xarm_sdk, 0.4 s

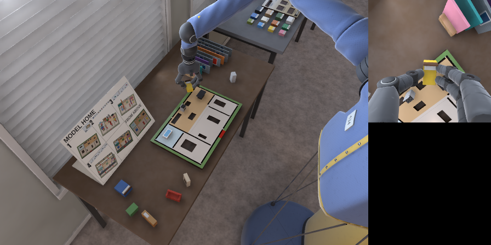R 772 -456 91, 0 -6 -100, -87 -50 3, 26, tips 0 -24 176, 15 24 178, -15 24 177. Base. Camera 526 591 1285, 14 -55 -82, -97 -26 1
arm.set_servo_cartesian([771.7, -455.7, 90.8, 178.2, -2.9, -59.8])
arm.set_gripper_position(143)
arm.move_thumb(0.0, -24.2, 175.9)
arm.move_index(15.2, 23.8, 177.6)
arm.move_middle(-15.2, 24.1, 177.3)
base.move(0.0, 0.0, 0.0)

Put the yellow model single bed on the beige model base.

arm.set_servo_cartesian([666.4, -438.2, 90.2, 177.9, -3.5, -34.8])
arm.set_gripper_position(61)
arm.move_thumb(0.0, 2.2, 164.3)
arm.move_index(15.2, 3.0, 170.5)
arm.move_middle(-15.2, 4.5, 170.7)
base.move(-0.1, 0.0, 0.0)
